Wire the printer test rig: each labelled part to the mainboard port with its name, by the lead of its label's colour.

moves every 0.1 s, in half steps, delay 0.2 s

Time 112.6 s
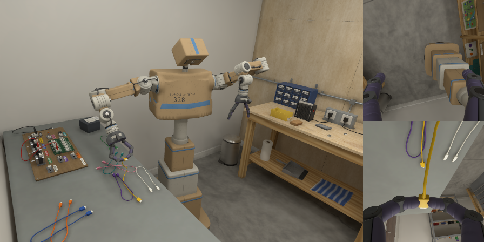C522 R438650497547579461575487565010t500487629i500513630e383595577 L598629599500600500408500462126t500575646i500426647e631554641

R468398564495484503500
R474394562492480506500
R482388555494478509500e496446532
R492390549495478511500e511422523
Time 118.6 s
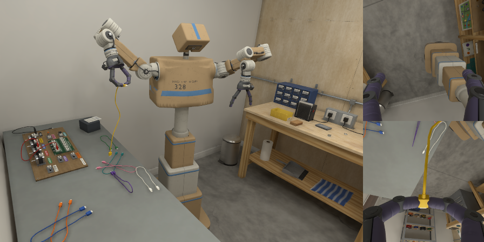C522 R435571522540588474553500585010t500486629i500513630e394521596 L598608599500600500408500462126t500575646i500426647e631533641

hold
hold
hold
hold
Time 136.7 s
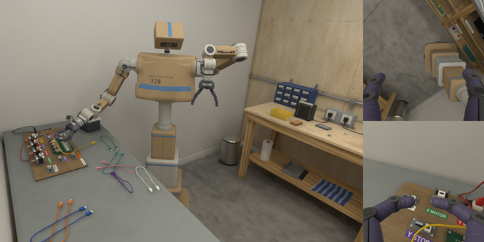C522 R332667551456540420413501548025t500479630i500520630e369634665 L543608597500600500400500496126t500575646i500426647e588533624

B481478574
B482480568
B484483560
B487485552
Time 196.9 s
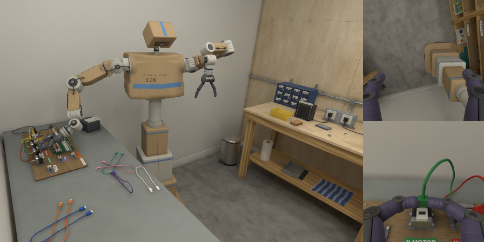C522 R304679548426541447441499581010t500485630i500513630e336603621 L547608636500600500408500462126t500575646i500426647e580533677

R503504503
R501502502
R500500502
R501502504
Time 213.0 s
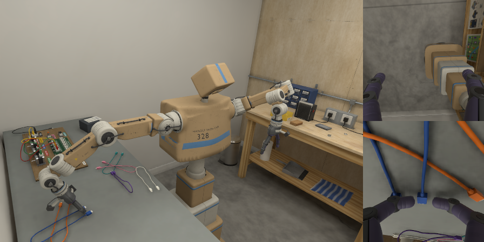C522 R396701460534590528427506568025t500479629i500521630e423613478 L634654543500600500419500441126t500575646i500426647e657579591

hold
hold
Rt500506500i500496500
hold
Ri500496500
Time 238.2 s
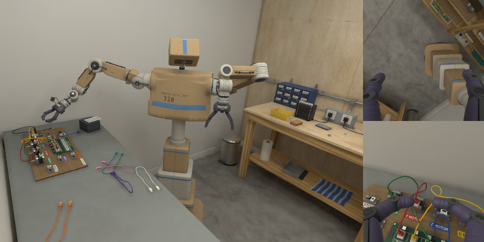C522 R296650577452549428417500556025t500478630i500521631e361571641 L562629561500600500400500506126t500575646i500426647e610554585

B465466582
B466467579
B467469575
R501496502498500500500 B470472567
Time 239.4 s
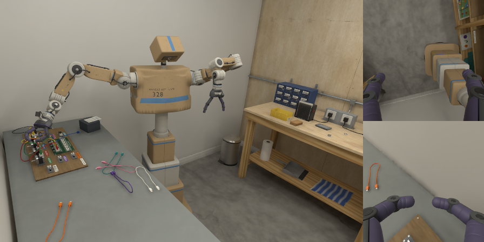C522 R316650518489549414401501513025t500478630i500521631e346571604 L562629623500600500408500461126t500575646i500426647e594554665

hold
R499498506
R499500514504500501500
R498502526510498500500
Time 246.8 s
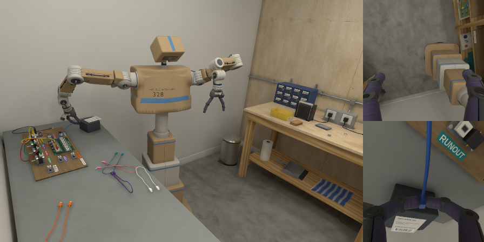C522 R311677650507593537408492537004t500488629i500509631e346576603 L562629622500600500408500461126t500575646i500426647e594554665

R474430479481548528500
R474440481478552532500
R473444485478552532500
R471442491478552532500
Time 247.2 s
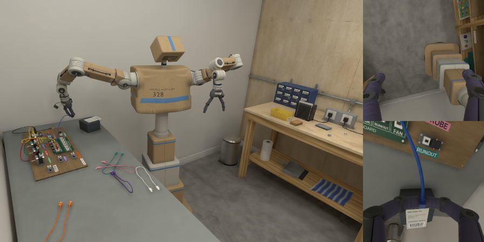C522 R306662645498597525428481566004t500488629i500509631e349564604 L562629623500600500408500461126t500575646i500426647e594554665

R468438494476552531500
R469434499474552531500
R469430501474550531500
R470426503474550531500
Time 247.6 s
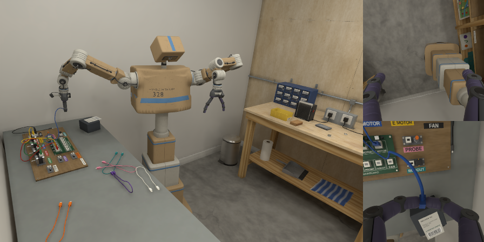C522 R299650643482598511462483591004t500488629i500509631e352553609 L562629623500600500408500461126t500575646i500426647e594554665

R469422507474546529500
R477424509478538523500
R484430508484528517500
R492448506492516508500
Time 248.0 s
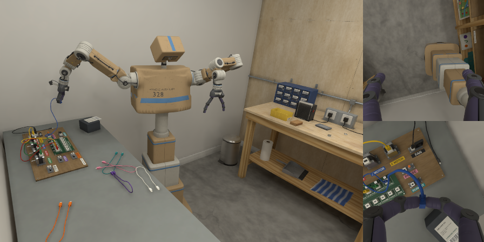C522 R292635643465594502496496600004t500488629i500509631e358543615 L562629623500600500408500461126t500575646i500426647e594554665

R497466503497506503500
R500484502
hold
hold
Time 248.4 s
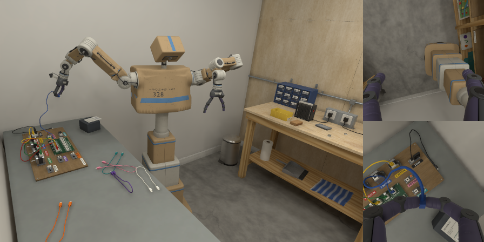C522 R291627643462592502504500600004t500488629i500509631e362539616 L562629623500600500408500461126t500575646i500426647e594554664

B500500502
B506498511
B516494527
R502496499 B526491545
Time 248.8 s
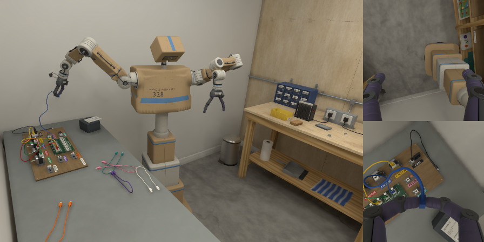C522 R291627641462592501502500600004t500488629i500509631e362539614 L562629624500600500409500460126t500575646i500426647e594554665

B533489558
B536488562
B533488557
B526491546
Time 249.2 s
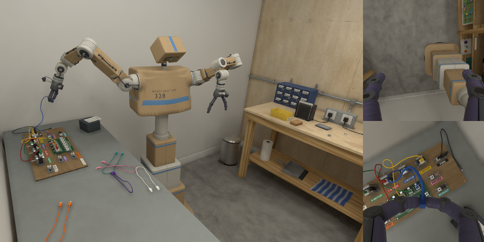C522 R299627601462592496487500599004t500488629i500509631e373539585 L570629624500600500416500446126t500575646i500426647e595554670

B515495528
hold
hold
R499498504498500500500
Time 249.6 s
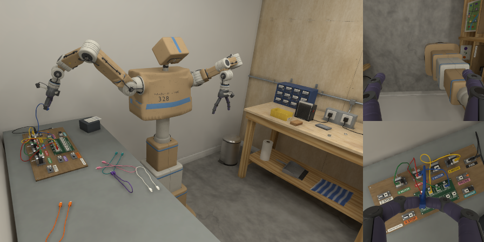C522 R307627578462592492478499598004t500488629i500509631e381539570 L574629625500600500421500439126t500575646i500426647e595554675

R501498496
hold
hold
hold
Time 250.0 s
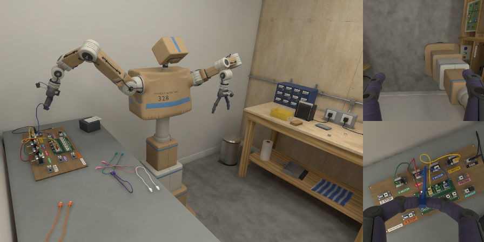C522 R306627578463592492479500598004t500488629i500509631e382539569 L574629625500600500421500439126t500575646i500426647e595554674

hold
hold
hold
hold
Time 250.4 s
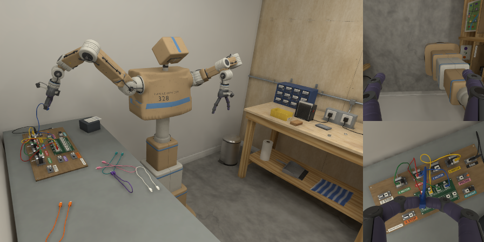C522 R306627578463592492479500598004t500488629i500509631e381539570 L574629626500600500421500439126t500575646i500426647e595554674

R501504502e501504504 L501506502e500508500
R501518504e501514511 L501520504e500522500
R501534504e502526515 L500536506e500536500
R501546504e501536513 L499548504e502546499
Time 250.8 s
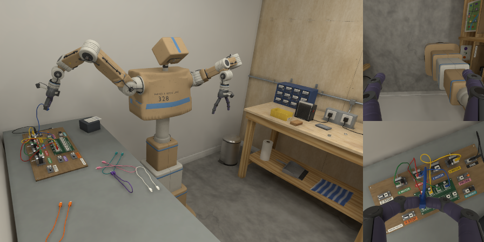C522 R306629578463592492479500598004t500488629i500509631e381540571 L574631625500600500421500439126t500575646i500426647e595556674

R501554502e498542510 L500554502e503552497
R500548502e498540508 L500548502e503548497
R500540502e500538508 L501542502e502544500
R499538504e502538509 L501538504e500542500
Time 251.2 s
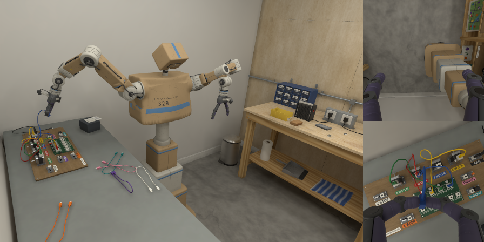C522 R306640578463592492479500598004t500488629i500509631e381548573 L574642625500600500421500439126t500575646i500426647e595566674

R501540504e502538507 L501540504e500544500
R501538504e502538509 L499538504e500542500
R499532504e504536509 L499534504e498538500
R500522502e507530512 L501524504e498532501
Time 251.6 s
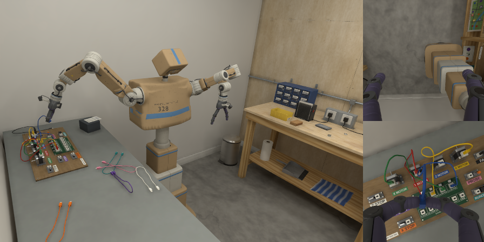C522 R306648578463592492479500598004t500488629i500509631e381556575 L574651625500600500421500439126t500575646i500426647e596575674

R501508502t500515490i500475479e506512510 L501508502
hold
hold
hold
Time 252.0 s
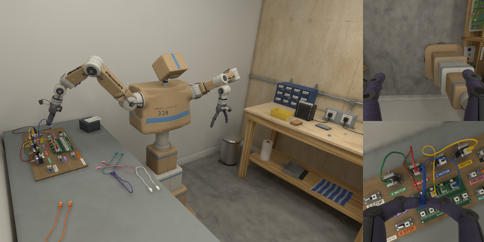C522 R306651578462592492479500598004t500488629i500509631e382559577 L574654625500600500421500439126t500575646i500426647e595579674

hold
R489498501501502502500
R475496500505504505500
R453490499507506512500
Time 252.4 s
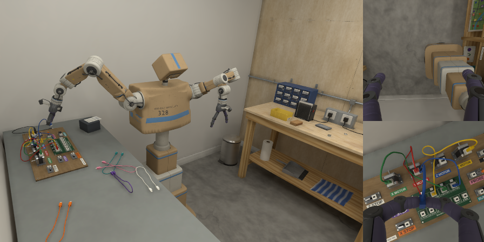C522 R306652578462592492479500598004t500488629i500509631e382560576 L574654625500600500421500439126t500575646i500426647e595579674

R435482496510510517500
R418466498509516523500
R407450500507524529500
R403436503504530532500
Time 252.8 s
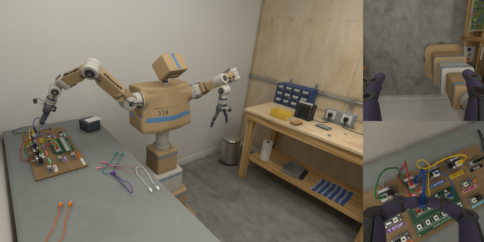C522 R293648577452588501487492599004t500488629i500509631e379564572 L574654625500600500421500439126t500575646i500426647e595579674

R404430503502534535500
R408430504499536537500
R417438504499538537500
R432468510498542533500
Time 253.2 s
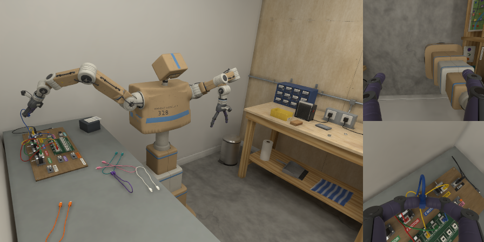C522 R272635577435575516512490599004t500488629i500509631e375570569 L574654625500600500421500439126t500575646i500426647e595579674

R452506517498546526500
R482554524498550516500
R507588529498552510500
R525604531500550508500
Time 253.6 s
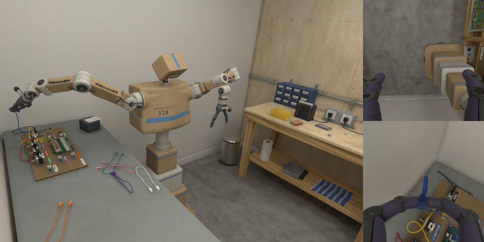C522 R262636580432563537545496589004t500488629i500509631e368583564 L574654625500600500421500439126t500575646i500426647e595579674

R535610531500550506500
R542608531502546507500
R542602529503538505500
R534590523503526505500
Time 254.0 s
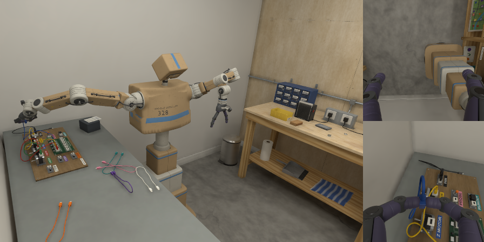C522 R269658586446560559573499569004t500488629i500509631e364601559 L574654625500600500421500439126t500575646i500426647e595579674

R521576515503514503500
R510556509502506500500
R503534503
R501516502
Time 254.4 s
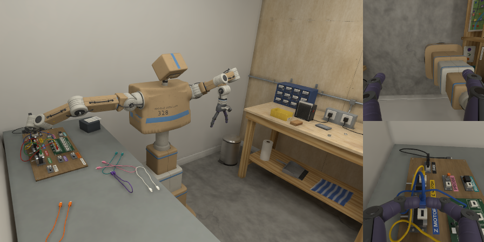C522 R274674590453558567581499558004t500488629i500509631e362614558 L574654625500600500421500439126t500575646i500426647e595579674

hold
hold
R500496502
hold
hold
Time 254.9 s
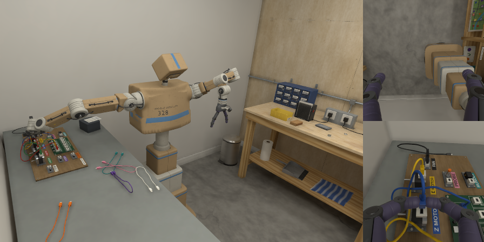C522 R274677590453558567581499558004t500488629i500509631e362616559 L574654625500600500421500439126t500575646i500426647e595579674

R502510500
R504520499
R504520501
R501512502499500498500
R501506502
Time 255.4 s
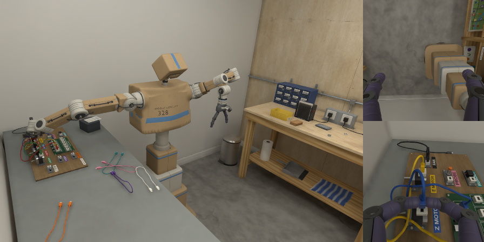C522 R274680589453558567581499558004t500488629i500509631e362619559 L574654625500600500421500439126t500575646i500426647e595579674

R501502502500500500500
R501502502
R501504502
R501504504
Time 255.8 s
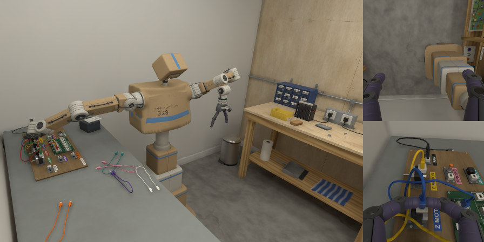C522 R274681589453558566581498558004t500488629i500509631e362620559 L574654625500600500421500439126t500575646i500426647e595579674

R499504504
R499504504498500500500
R499506504497500497500 L499498504
R499508504497500497500
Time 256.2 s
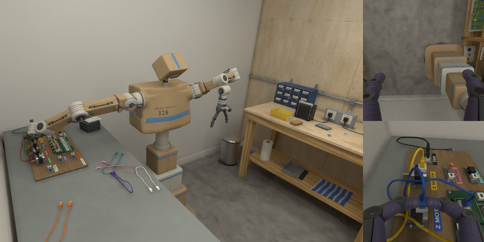C522 R274682589453558567581498558004t500488629i500509630e362621559 L574654625500600500421500439126t500575646i500426647e595579674

R499508504497500497500
R499510504495500497500
R499512504495500495500
R500514502495500495500
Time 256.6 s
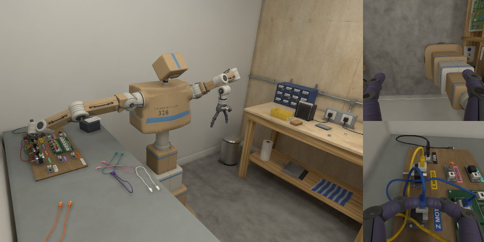C522 R274683589454560565581499558004t500488629i500509630e362620559 L574654626500600500421500439126t500575646i500426647e595579674

R500514502
R499516504495500497500
R499518504
R499514504495500495500
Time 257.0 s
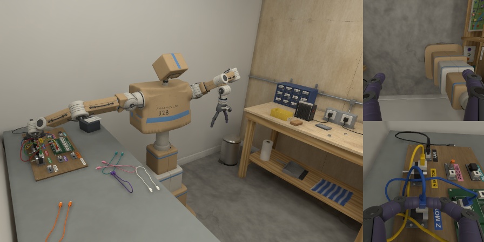C522 R274683590455563563581499558004t500488629i500509630e361620560 L574654626500600500421500439126t500575646i500426647e595579674

R499516504
Rt500515492i500474480
hold
R499516504499500498500
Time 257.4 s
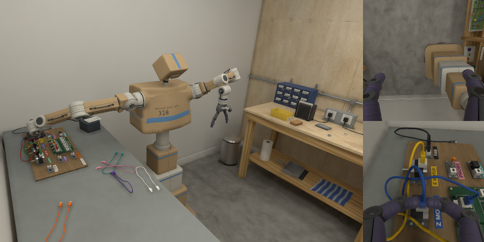C522 R274684589456565562581499558005t500488629i500509630e361620561 L574654626500600500421500439126t500575646i500426647e595579674

hold
Rt500515490i500475482
R499514504t500512493i500480487
R499508504t500504498i500492497
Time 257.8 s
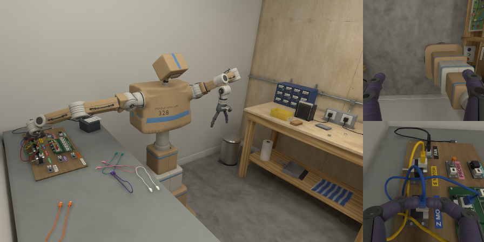C522 R274684589456566562581499558005t500488629i500509630e361620561 L574654626500600500421500439126t500575646i500426647e595579674

R499502504t500499500i500501500
R499500504t500497500i500503500
Rt500495500i500505500
R503494497t500489502i500511500
R508488492t500493501i500511500
